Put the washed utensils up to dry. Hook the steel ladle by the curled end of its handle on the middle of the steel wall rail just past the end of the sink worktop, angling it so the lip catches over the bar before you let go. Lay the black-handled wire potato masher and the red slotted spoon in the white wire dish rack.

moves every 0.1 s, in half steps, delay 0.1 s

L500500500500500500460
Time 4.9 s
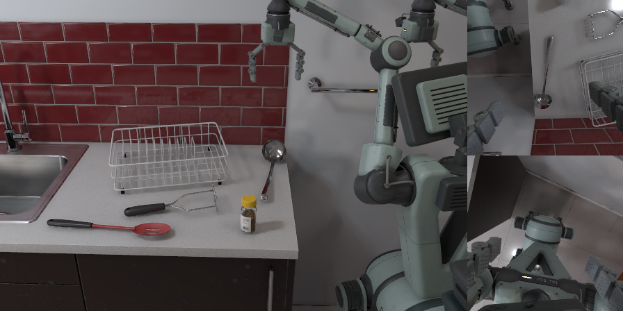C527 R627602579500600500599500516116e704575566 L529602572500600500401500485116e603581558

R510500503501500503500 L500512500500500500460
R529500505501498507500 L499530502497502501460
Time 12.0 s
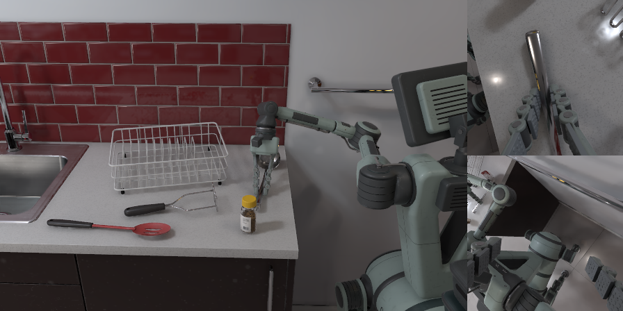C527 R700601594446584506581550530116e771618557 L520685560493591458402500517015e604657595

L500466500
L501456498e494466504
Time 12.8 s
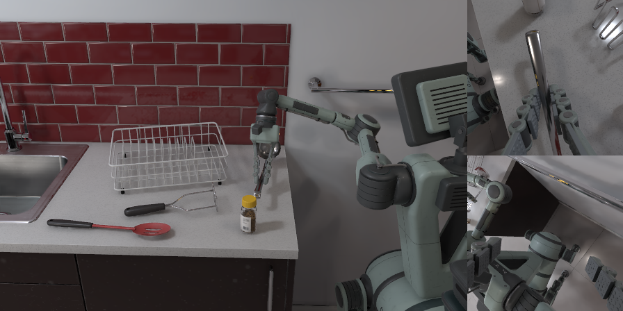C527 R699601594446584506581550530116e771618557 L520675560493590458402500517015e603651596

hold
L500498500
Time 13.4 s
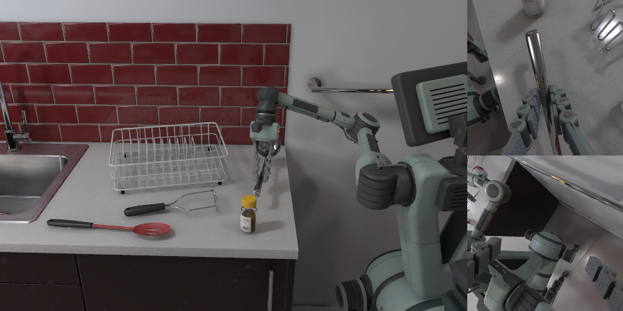C527 R699601594446584506581550530116e771618557 L520671560491591459402499519015e604648595

L510406521498524526500e531516496
L515398528495534538500e522566496
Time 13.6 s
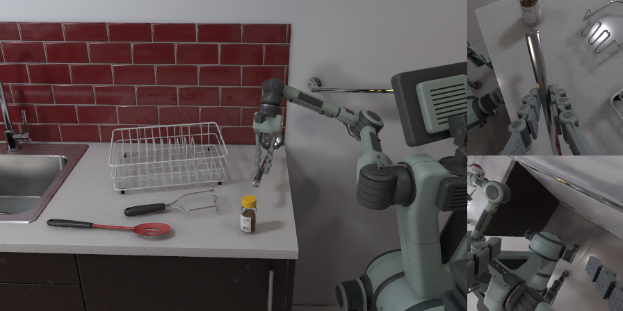C527 R699601594446584506581550530116e771618557 L521661562481589459404492525015e607649595

L521402535489538544500e516590495
L526406542487540545500e511588492
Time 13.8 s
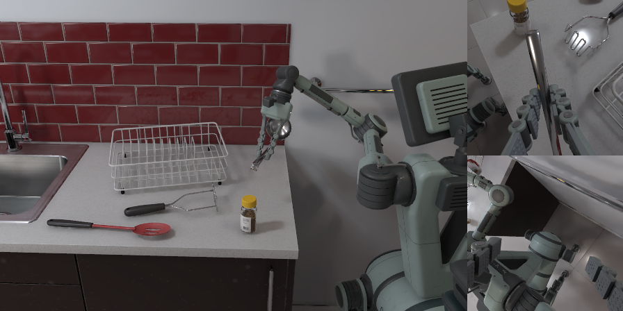C527 R699601594446584506581550530116e771618557 L523650565462584461411477539015e610658594

L532414547484540546500e504586488
L537422550483538547500e508584484
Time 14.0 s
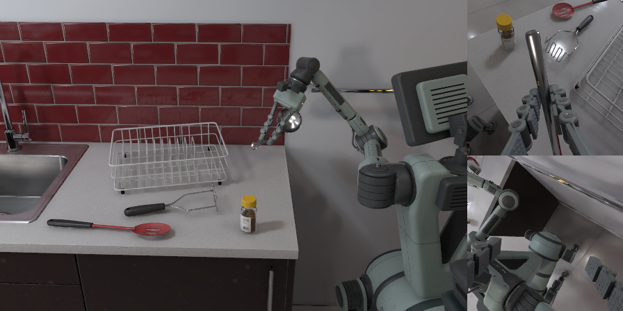C527 R699601594446584506581550530116e771618557 L526640570442573464423465553015e610667593

L546432556480538548500e506584479
L553440560480540548500e494584477
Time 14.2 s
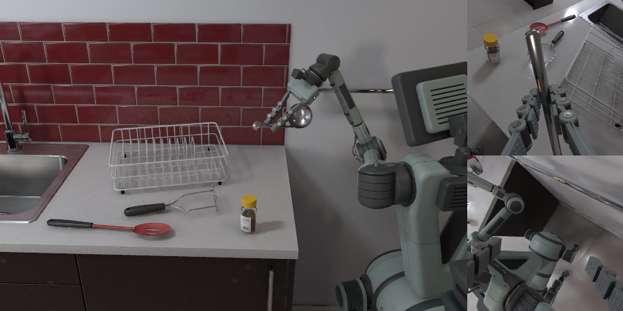C527 R699601594446584506581550530116e771618557 L530632576425559469439456566015e611676591

L561448566480540548500e471586477
L570458571481540546500e461580476
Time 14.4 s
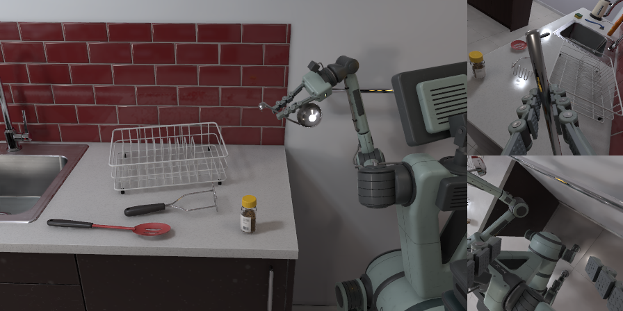C527 R700601594446584506581550530116e771618557 L537625582412541478459452578015e609685588

L579466573484540546500e456570476
L588472571488542546500e471562472
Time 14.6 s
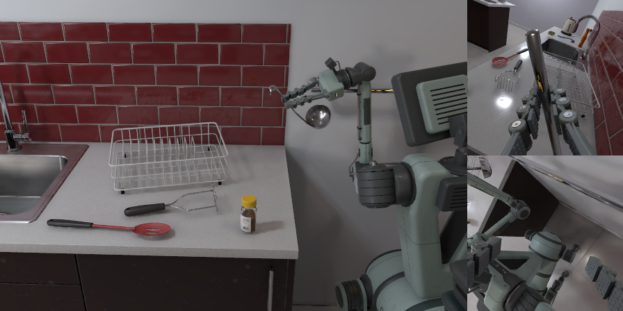C527 R699601594446584506581550530116e771618557 L545621590403523490480453586015e604693585

L597480569492546543500e497558465
L605486566494548539500e513554462
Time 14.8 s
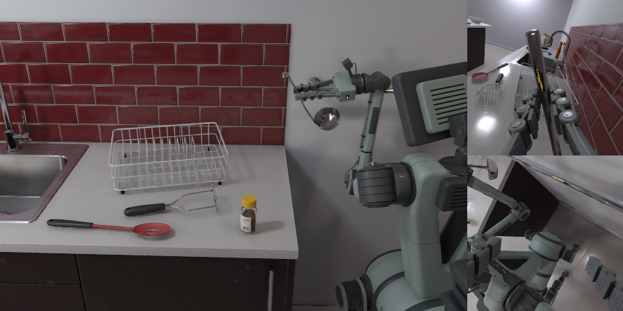C527 R699601594446584506581550530116e771618557 L555618598400506505502455589015e604699582

L613490559499550538500e501548467
L618492550503552535500e480538477
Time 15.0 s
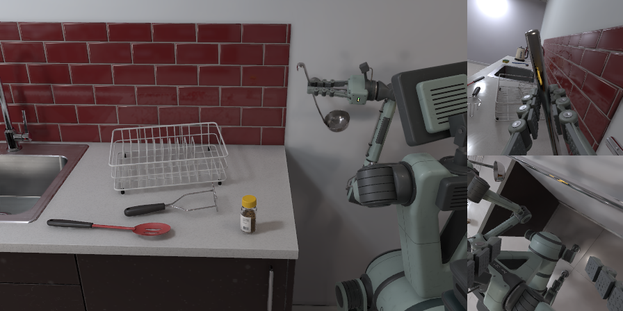C527 R700601594446584506581550530116e771618557 L567617605403492523524458588015e604704578

L620496538507554530500e482534478
L622500528509556527500e490536470
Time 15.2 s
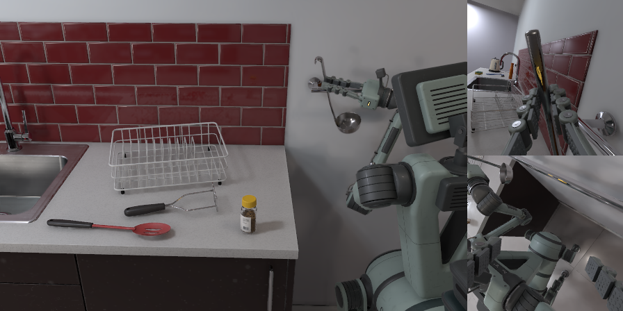C527 R699601594446584506581550530116e771618557 L581616610411479541546462580015e602708576

L620510515510556530500e481544462
L613520507509554531500e461550458
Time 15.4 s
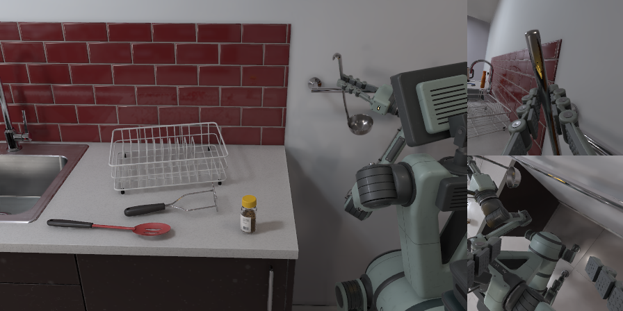C527 R700601594446584506581550530116e771618557 L594616612424469558566465567015e601712572

L602536502505552534500e448562443
L597552499502550537500
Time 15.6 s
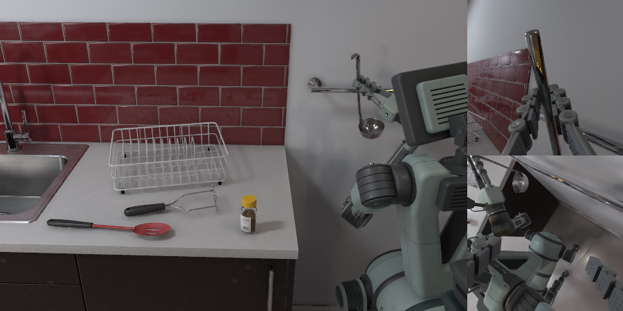C527 R700601594446584506581550530116e771618557 L606619612442459570581472551015e596718566

L594568496494552535500
L591574497487552529500
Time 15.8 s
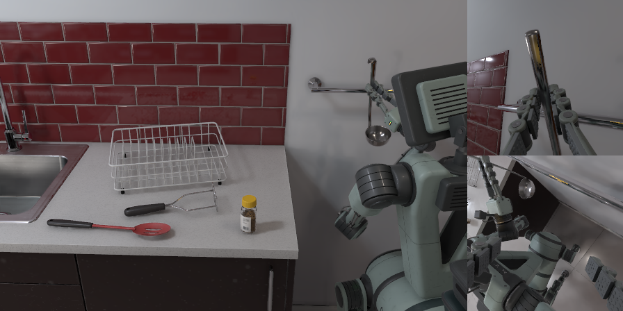C527 R700601594446584506581550530116e771618557 L617625612462453579592484535015e588724559

L588570499480548521500
L581562503476542512500e479512479
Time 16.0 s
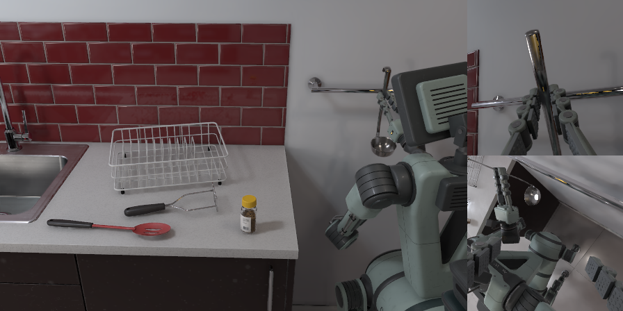C527 R699601594446584506581550530116e771618557 L627634612483455587598495517015e582727554

L565544504479530505500e501504494
L543524504486520502500
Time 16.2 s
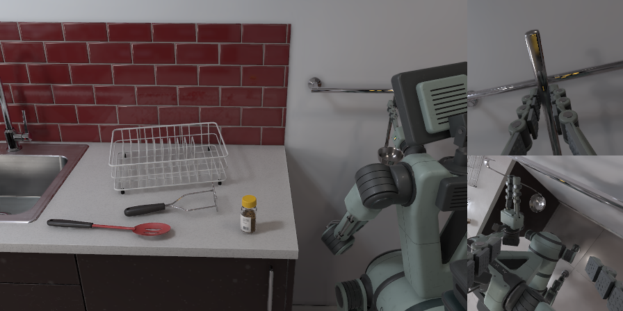C527 R700601594446584506581550530116e771618557 L635640612497462593600500503015e582728553

L521510502491510500500
L506502501
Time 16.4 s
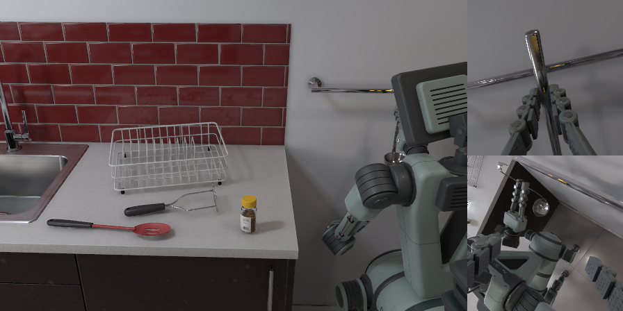C527 R700601594446584506581550530116e771618557 L639642612503467594600500497015e583728553

hold
hold
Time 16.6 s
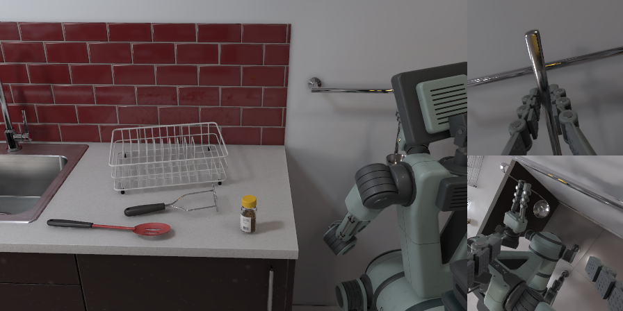C527 R700601594446584506581550530116e771618557 L639642612503467594600500497015e584728553

L498508513497500501500
L499516524496500500500
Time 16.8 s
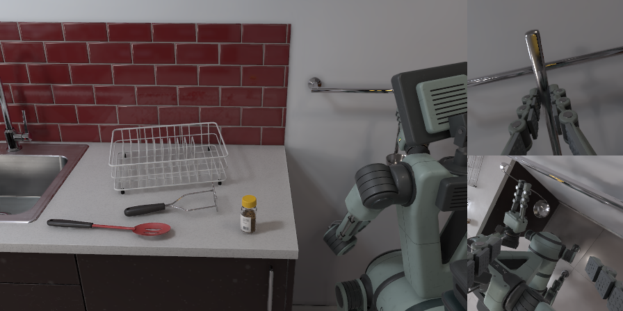C527 R700601594446584506581550530116e771618557 L639642612503467595600500497015e583728553

L499520533496500500500
L501520538
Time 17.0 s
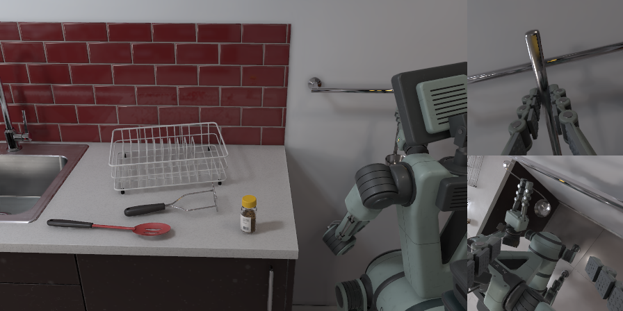C527 R700601594446584506581550530116e771618557 L639644616503469595600500497015e582728553

L500514536502500501500
L501508530504500500500
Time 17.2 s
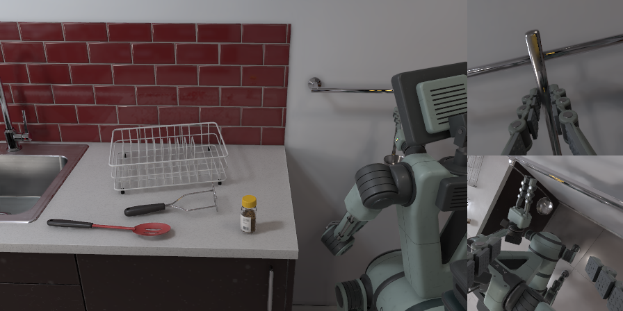C527 R700601594446584506581550530116e771618557 L639646620503470595600500497015e580728553

L501508521507500499500
L501512516510500498500
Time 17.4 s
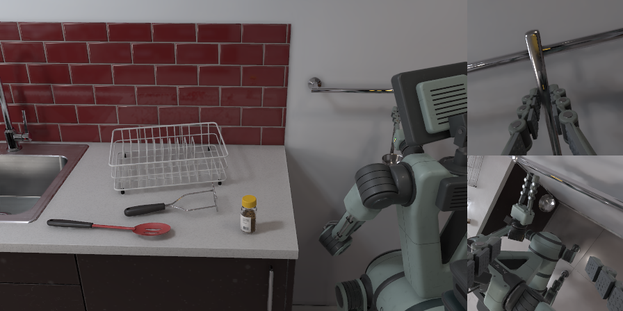C527 R699601594446584506581550530116e771618557 L639647623503467595600500497015e579728552

L501516512512500499500
L499516511511500501500
